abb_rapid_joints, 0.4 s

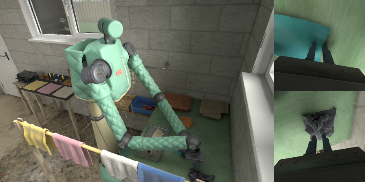R joints 18 5 -3 94 1 -98 -88, 806 -274 936, 24 -6 -97, 97 2 24, 19. L joints 32 6 -57 78 27 -95 48, 694 -105 813, 0 7 -100, -9 -99 -7, 22. Torso joints 944. Base. Camera 765 -1029 1974, -37 77 -53, 92 40 -6
T_ROB_R: MoveAbsJ [17.9,4.8,-3.1,94.2,1.2,-97.7,-88.1], vmax, fine, tool0;
T_ROB_R: g_MoveTo 18.6;
T_ROB_L: MoveAbsJ [31.5,6.2,-57.3,78.5,26.6,-94.6,47.7], vmax, fine, tool0;
T_ROB_L: g_MoveTo 21.8;
Set_torso [944.3];
Set_base [0.0,0.0,0.0];

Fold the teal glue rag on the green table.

T_ROB_L: MoveAbsJ [31.4,6.3,-57.3,78.3,26.4,-94.5,47.9], vmax, fine, tool0;
T_ROB_L: g_MoveTo 18.9;
